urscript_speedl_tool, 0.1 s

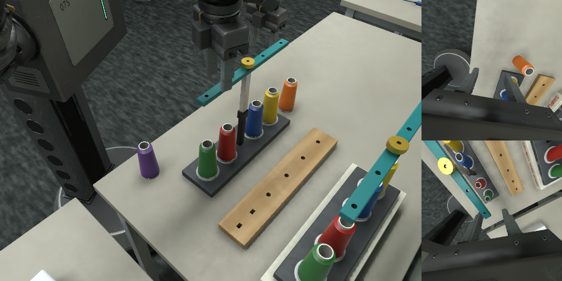R 14 372 495, 0 100 0, 47 0 -88, 45. L 153 533 860, 0 100 0, 74 0 -68, 56. Base. Camera 715, 0 75 67, 100 0 0

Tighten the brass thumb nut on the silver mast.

halt
